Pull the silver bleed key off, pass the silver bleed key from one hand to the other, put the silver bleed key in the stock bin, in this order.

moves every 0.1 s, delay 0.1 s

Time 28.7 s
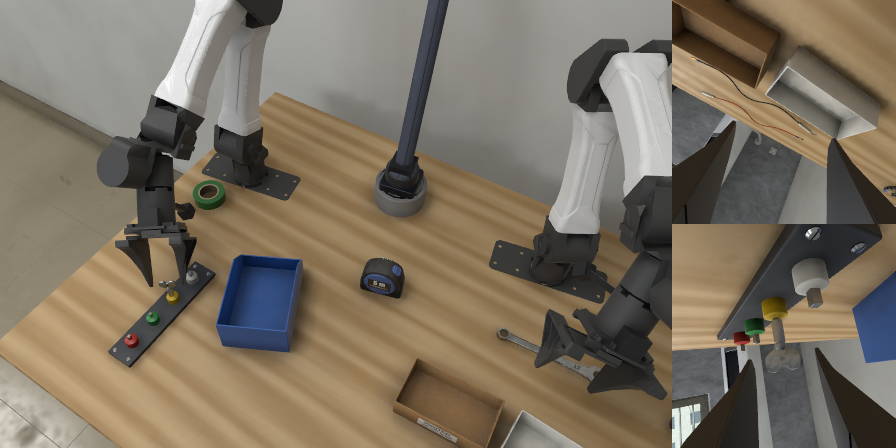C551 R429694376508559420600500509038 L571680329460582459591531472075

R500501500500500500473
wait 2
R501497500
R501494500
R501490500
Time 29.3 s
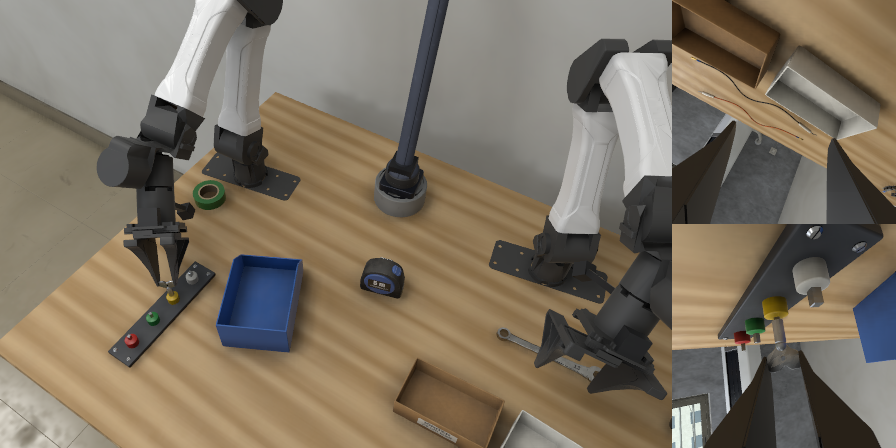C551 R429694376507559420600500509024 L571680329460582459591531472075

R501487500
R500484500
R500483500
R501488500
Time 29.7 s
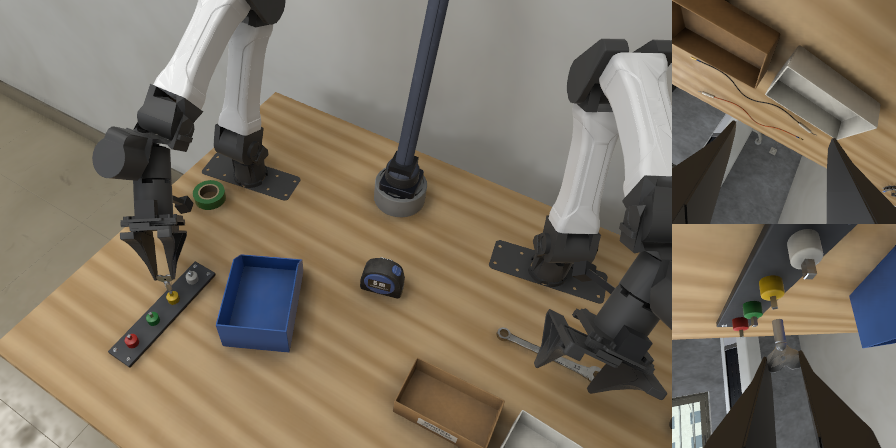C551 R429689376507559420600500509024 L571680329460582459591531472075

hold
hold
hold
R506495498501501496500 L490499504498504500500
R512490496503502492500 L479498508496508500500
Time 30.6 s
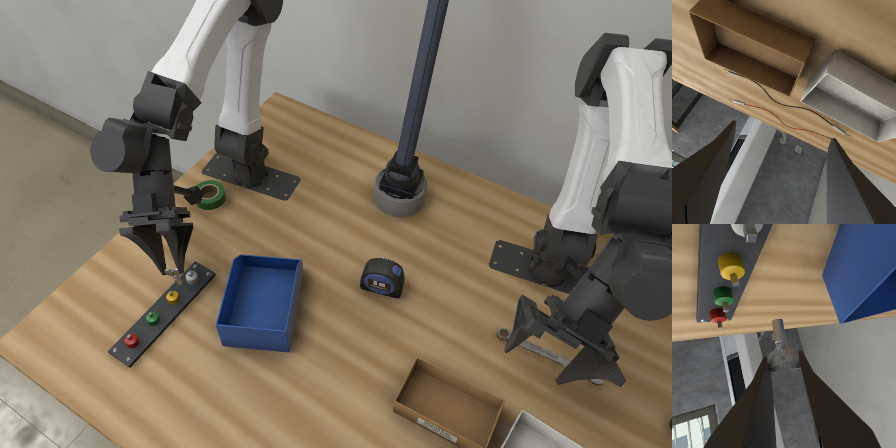C551 R436682374513562422599485505024 L560678334452578460585530457075

R530482491506505482500 L449495520491517502500
R530483490507505482500 L449495520491516502465
R530484490507505482500 L449496520491516501500
R530486490507505482500 L449496520492517501500
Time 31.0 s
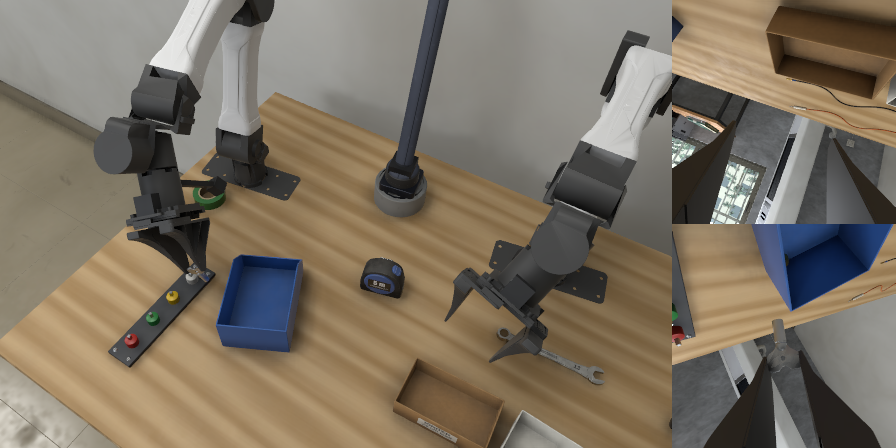C551 R447675370523564426593462496024 L540676341441572463572525435068

R530487491506505481500 L449495520492517502500
R530488491506504481500 L449495519492517502500
R530490491506504482500 L450495519491517502500
R530491490507505482500 L449495520491518502500
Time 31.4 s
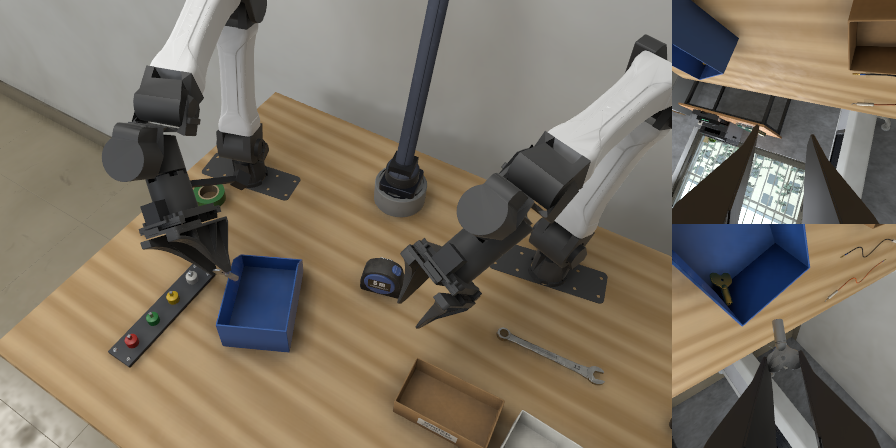C551 R458670367534563430581442487024 L522675349432567470555519418040

R530492490507505482500 L450495520491518502500
R529493490506505482500 L450495519492517502500
R526493491505504483500 L455495517493516502500
R523494492505503486500 L461496515494514501500
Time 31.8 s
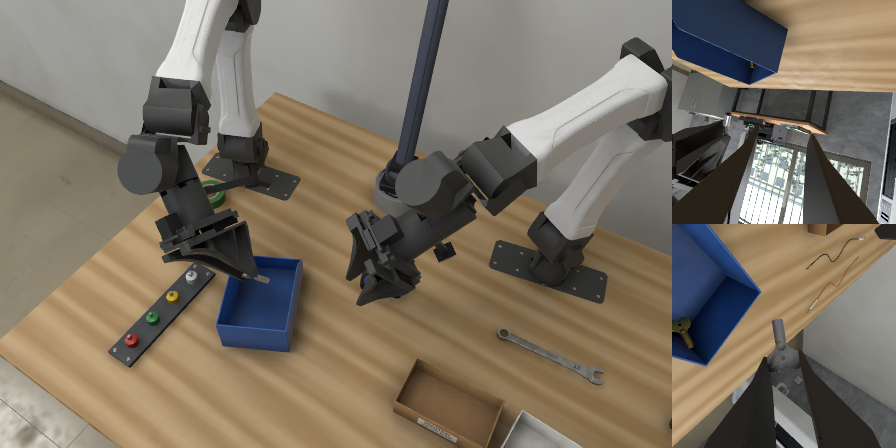C551 R469667363543560433564427476024 L503673356425563480534510406040

R518495494504503489500 L470497511495511501500
R513496496503502492500 L477498508496508501500
R507498498501501495500 L487498505
R503499499 L494499502
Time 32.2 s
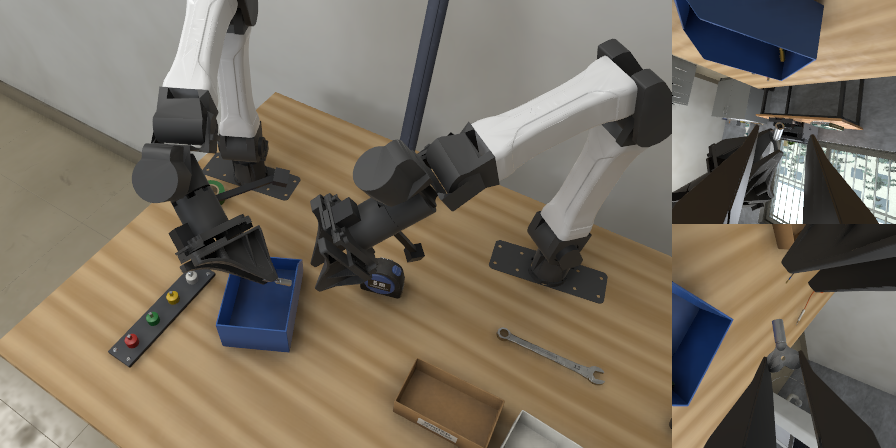C551 R476665361550556434551420470024 L491672361421561487519504402040

hold
hold
L493501498500500501500
L487504495500500502500
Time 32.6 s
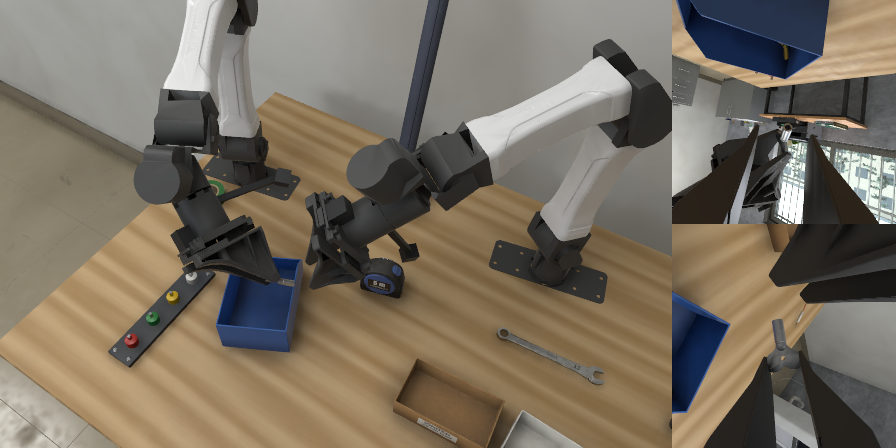C551 R477665360550556434550419469024 L489672362421560488518504402040

L484506494
L483506495500500502500
L486505495
L490504497
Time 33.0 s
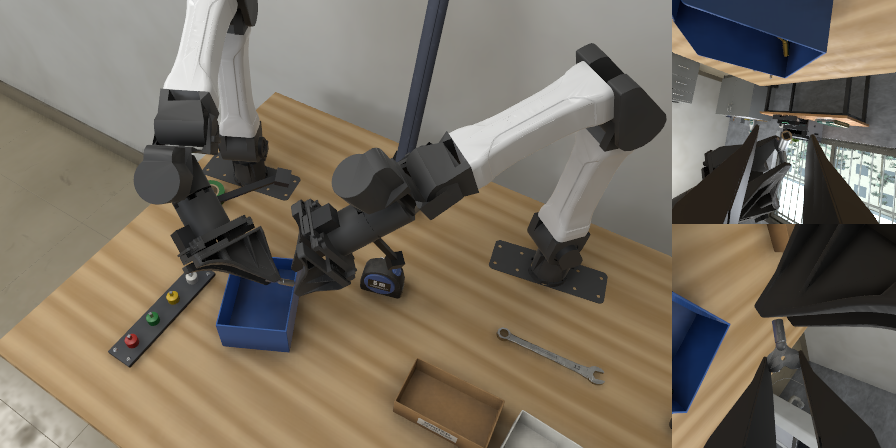C551 R477665360550556434550419469024 L483674359420559488518504402040

L494502499
hold
hold
L499499500501500501460
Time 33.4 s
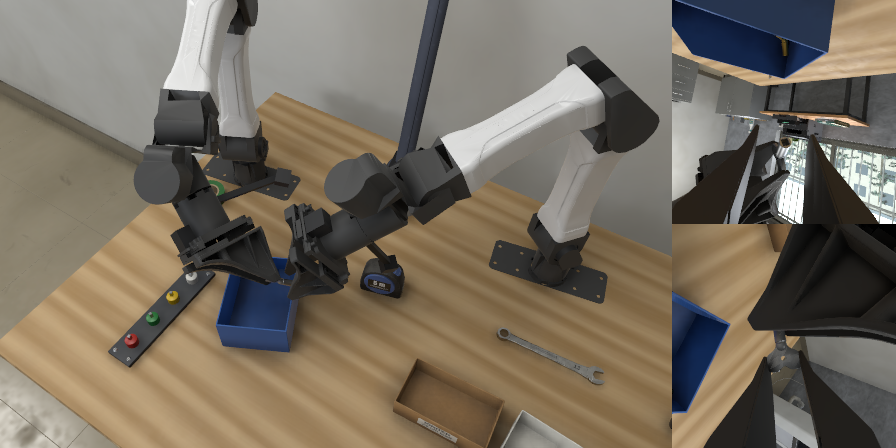C551 R477665360550556434550419469024 L482675359420559488518504402040

hold
L498500500
L498500501500500500500
hold
hold
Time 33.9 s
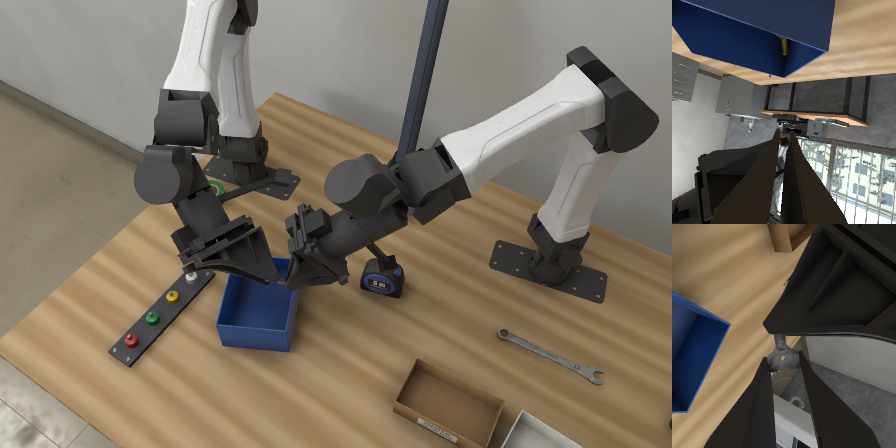C551 R477665360550556434550419469024 L482675359420559488518504402008

R501499499500500499514
hold
hold
R501499499499500500500
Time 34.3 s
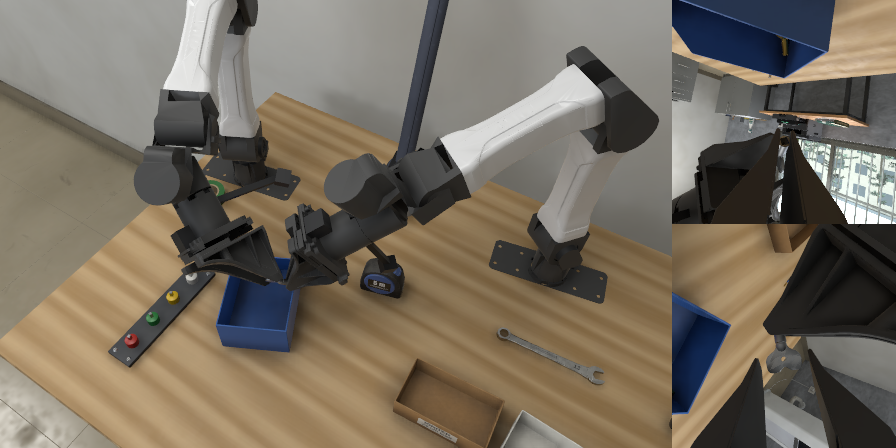C551 R477666360551556434549419469038 L482675359420559488518504402008

R500497501
R494492508
R486486517500500501500 L499500500500500500500
R470483522498500507500 L497503503500502496500
R456484524495500512536 L495507507500504492500
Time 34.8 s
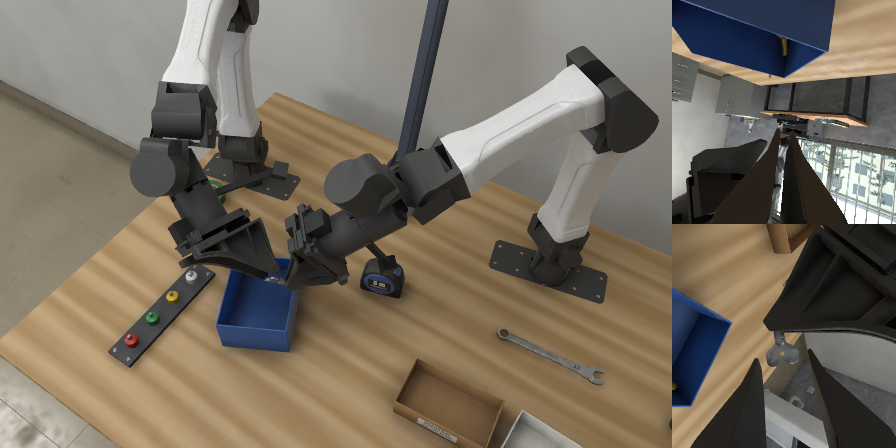C551 R474663363550556434550419469038 L481675359420559488518504402008

R447489521494501517500 L492512513501506487500
R445494517493501519500 L491516516501508483500
R446497514492501520500 L490518518500510481500
R448499512492501520500 L490518518500510481500
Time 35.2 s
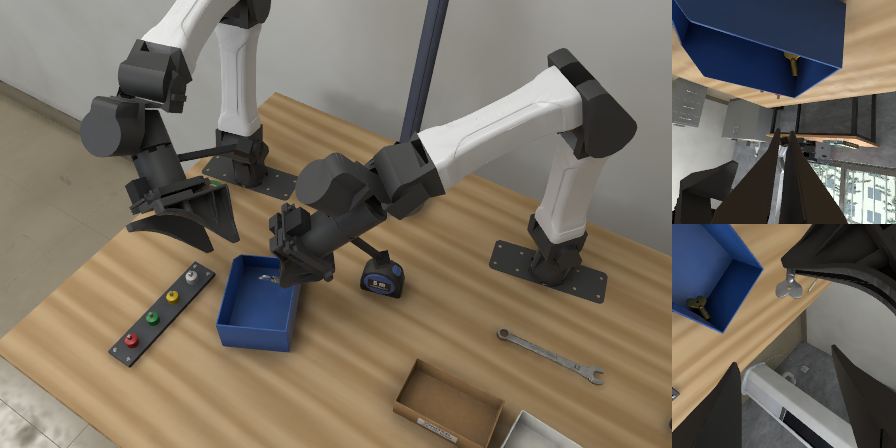C551 R456659371538560429565428474074 L479679363429570494511503401008

R453500510493501518500 L491517517501509483500
R459500509494501515500 L492515515501507485500
R469500507496501512500 L494511511501506488500
R478500505497501509500 L495508508500504491500
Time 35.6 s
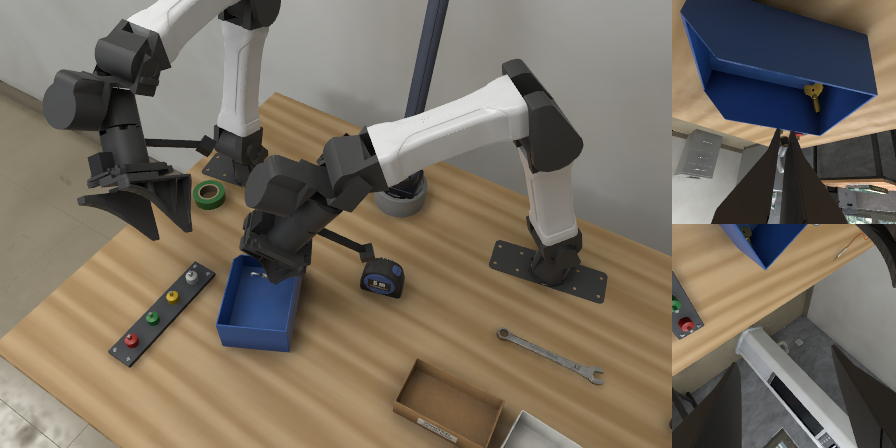C551 R438658375522560423580444479074 L475685370447585502500502400008

R487500503 L497506506500503494500
R494500501499500502500 L498504504500502496500
hold
hold
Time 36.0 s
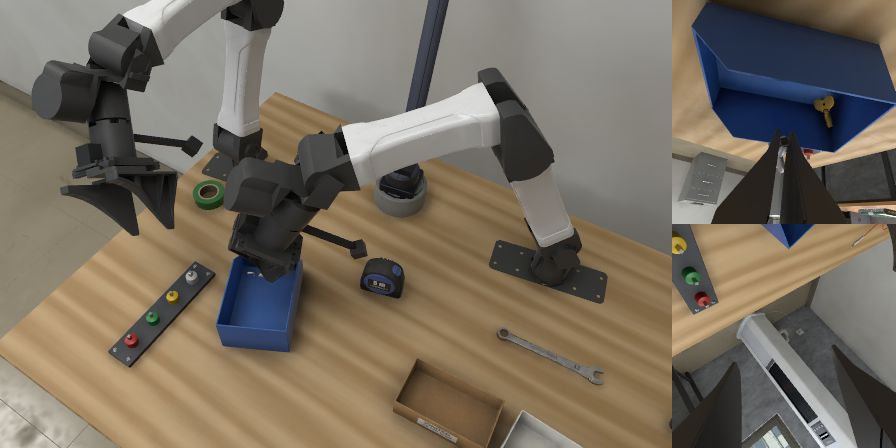C551 R432659376517560421584449480074 L474687372455589504496503400008

hold
L498507500
L496516500
L494525500
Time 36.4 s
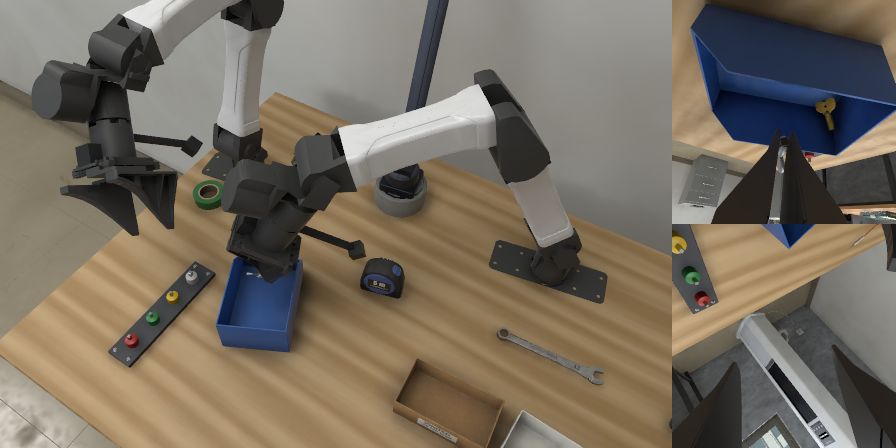C551 R432659376517560421584449480074 L474689372456590504496503400008

L493531501500501500500
L492531501
L492528500
L493523500
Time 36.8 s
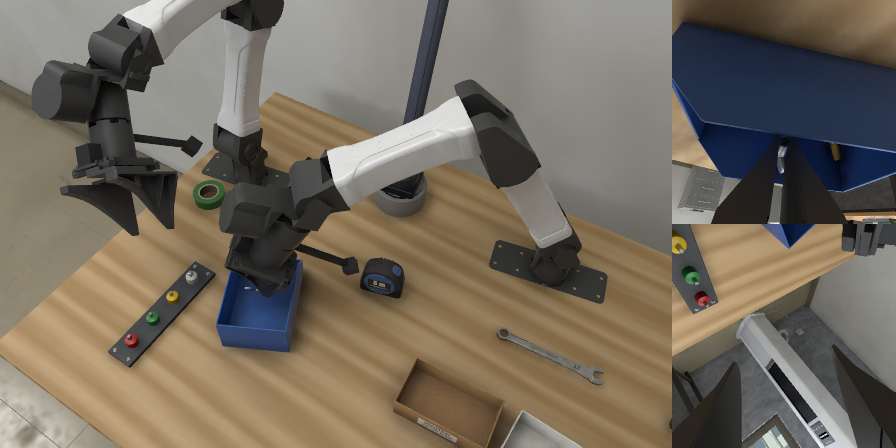C551 R432659376517560421584449480074 L471700372456590505495503400008

L495517500
L497512500
L498507501
L499504501
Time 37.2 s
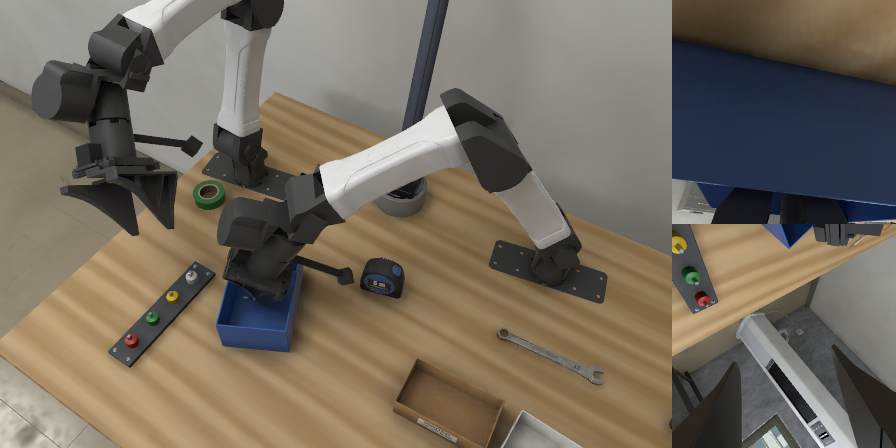C551 R432659376517560421584449480074 L470706372456590505495503400008

hold
hold
L499501500500500500516
hold
hold
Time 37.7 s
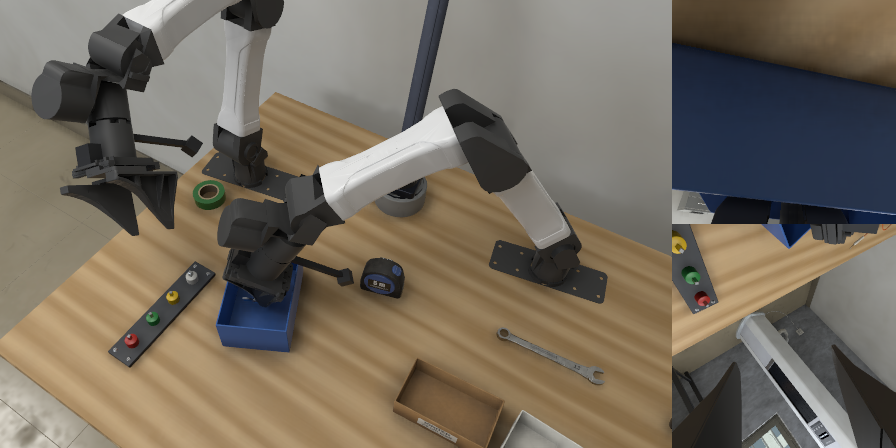C551 R432659376517560421584449480074 L470706372456590505495503400017

hold
L500499501
L502491500
L505480500
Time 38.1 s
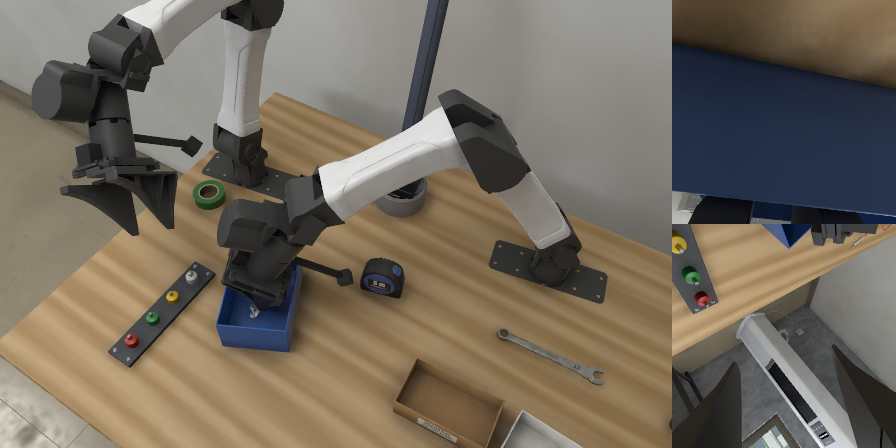C551 R432659376517560421584449480074 L469706372456590505495503400024

L510465501
L516455500500499501500
L523450502500497504500
L529452503500495507500
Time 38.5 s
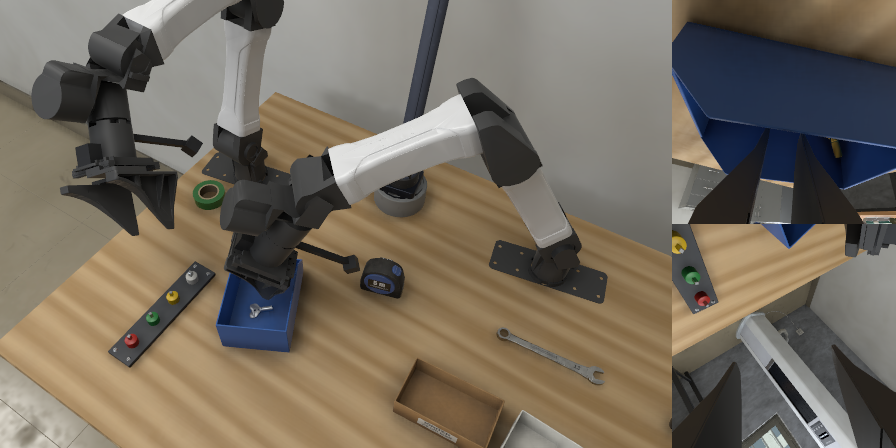C551 R432659376517560421584449480074 L473695372455589504496503400024

L535457505500492509500
L539461505500490511540
L534470505500491510540
L527478504500493508540
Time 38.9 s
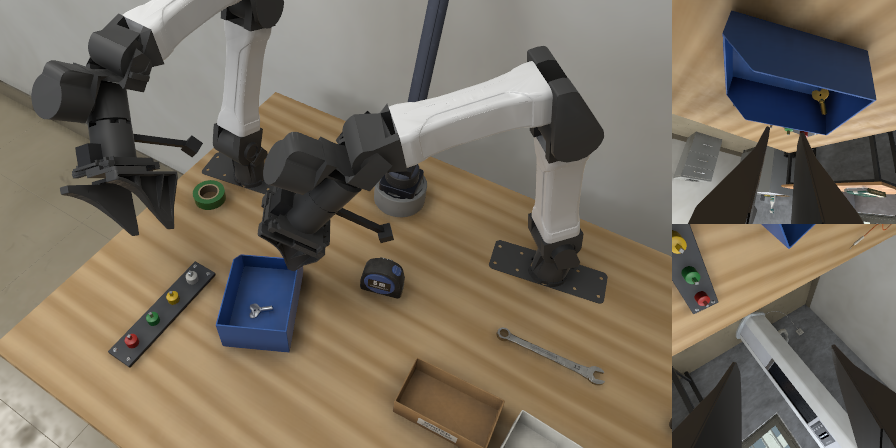C551 R432659376517560421584449480074 L485678374445583500504503400033

L516488503500496504520
L508495501500498502500
hold
hold
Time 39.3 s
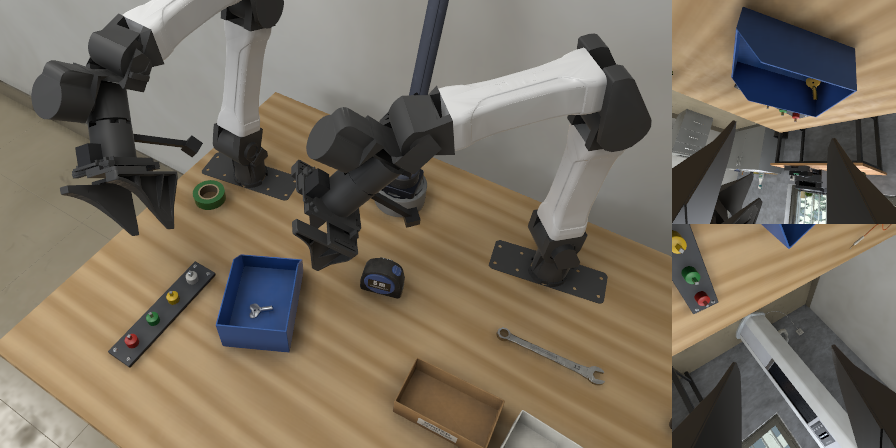C551 R432659376517560421584449480074 L492672375439579497510504401075

hold
hold
hold
hold
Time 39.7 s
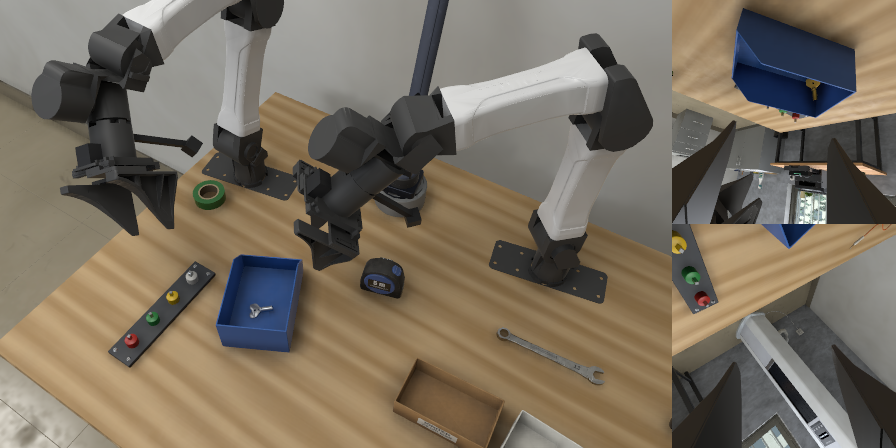C551 R432659376517560421584449480074 L492673375439579497510504401075

hold
hold
hold
hold
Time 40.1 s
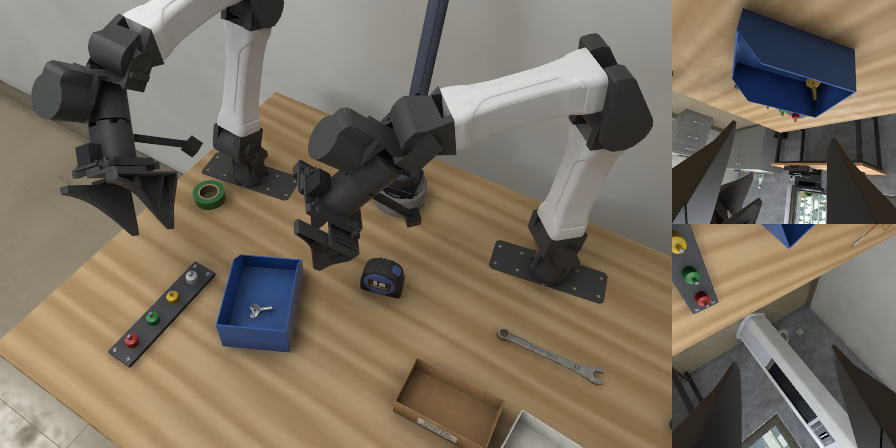C551 R432659376517560421584449480074 L492673375439579497510504401075

done
